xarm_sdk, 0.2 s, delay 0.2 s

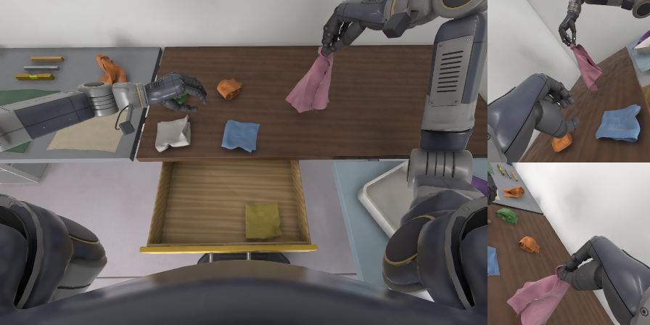R 572 -208 1102, 23 20 -95, 72 62 30, 0, tips 17 42 125, 22 49 125, 8 52 127, -13 47 121, -28 49 109. L 510 133 972, 23 -60 -77, -28 72 -64, 24, tips 15 -27 124, 21 -66 125, 4 -67 125, -12 -67 121, -27 -68 109. Base. Head 0 63. Camera 97 0 1413, 45 0 -89, 0 -100 0
right.set_servo_cartesian([572.2, -208.5, 1102.2, 162.6, -0.1, 130.7])
right.set_gripper_position(0)
right.move_thumb(16.9, 41.6, 124.8)
right.move_index(21.7, 48.8, 125.2)
right.move_middle(8.2, 51.9, 126.7)
right.move_ring(-12.6, 47.1, 121.3)
right.move_little(-27.9, 48.9, 109.3)
left.set_servo_cartesian([509.8, 133.2, 972.0, -140.2, -0.1, -158.8])
left.set_gripper_position(215)
left.move_thumb(14.8, -26.9, 124.3)
left.move_index(21.3, -65.9, 125.4)
left.move_middle(4.0, -66.5, 125.0)
left.move_ring(-12.3, -67.0, 121.4)
left.move_little(-27.2, -68.4, 108.7)
base.move(0.0, 0.0, 0.0)
head.move(0.1, 63.1)

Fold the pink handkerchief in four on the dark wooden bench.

right.set_servo_cartesian([573.4, -203.4, 1102.5, 162.6, -0.1, 130.7])
right.move_thumb(20.9, 82.0, 101.2)
right.move_index(18.3, 27.3, 114.0)
right.move_middle(4.8, 37.7, 119.1)
right.move_ring(-12.5, 47.4, 122.1)
right.move_little(-27.7, 49.6, 109.3)
left.set_gripper_position(211)
left.move_thumb(14.8, -26.2, 124.0)
left.move_ring(-12.2, -66.6, 121.3)
left.move_little(-27.3, -68.4, 108.7)
base.move(-0.2, 0.0, 0.0)
head.move(0.0, 63.1)
